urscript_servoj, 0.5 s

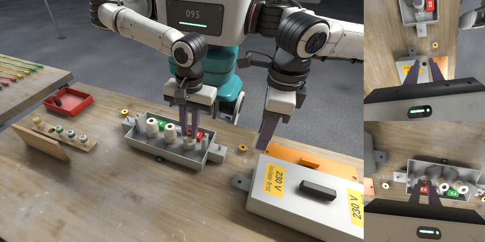R joints 101 -9 -99 72 -76 83 -103, 421 116 77, 0 0 -100, 5 -100 0, 20. L joints 94 65 -80 111 -83 102 141, 412 317 134, 0 0 -100, -100 -9 0, 34. Torso joints 337. Base. Camera 807 294 521, -65 -34 -68, -45 89 -2
servoj([1.7622, -0.1558, -1.7293, 1.2612, -1.3305, 1.4527, -1.7998]) # right
rq_move(215) # right
servoj([1.6481, 1.1403, -1.3991, 1.9373, -1.4537, 1.7873, 2.4688]) # left
rq_move(187) # left
set_torso([0.337])
set_base([0.000, 0.000, 0.0000])

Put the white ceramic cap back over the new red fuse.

servoj([1.7344, -0.1577, -1.7518, 1.2678, -1.3531, 1.4251, -1.7928]) # right
rq_move(183) # right
rq_move(207) # left
set_base([0.000, 0.000, 0.0004])
